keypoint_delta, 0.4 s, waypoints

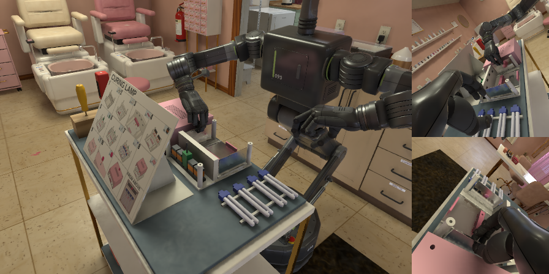R -14 487 844, 3 100 -7, 55 -7 -83, 0, tips 15 39 124, 24 51 125, 6 52 125, -10 42 56, -22 41 51. L 272 374 608, -37 91 20, 80 42 -43, 36, tips 15 -21 124, 24 -72 125, 6 -72 125, -10 -41 66, -21 -39 60. Base. Camera 577, 1 53 85, 100 -2 0

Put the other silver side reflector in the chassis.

R501500500499500501499500501t500499500i500500500m500500500r500500501l500500500 L487511503500499496525510508t501495500i500503499m500503500r500500500l500500499 B500500500
